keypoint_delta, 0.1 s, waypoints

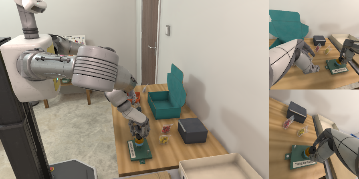R 17 542 667, 0 100 0, 93 0 -37, 21, tips 14 24 134, 17 76 135, 7 47 76, -11 45 67. L -41 474 847, 16 78 -61, -97 0 -25, 24, tips 14 -23 134, 17 -79 135, 7 -47 80, -11 -44 71. Base. Camera 636, 0 42 91, 100 1 0

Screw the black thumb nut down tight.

R500500498505500470495500533t500504500i499497500m499500505r500498503 L499500500507500500498500498t500501500i500500500m500500500r500500499 B500500500
